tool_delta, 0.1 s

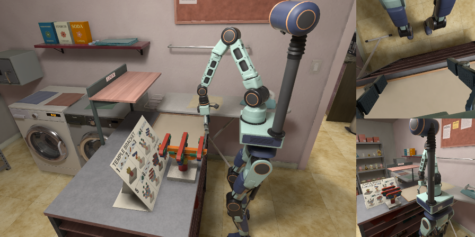R 181 788 1229, 16 99 -5, -19 -1 -98, 138. Base. Camera 844, -2 50 87, 100 3 0

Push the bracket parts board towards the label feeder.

R499499507501500502500 B500500500
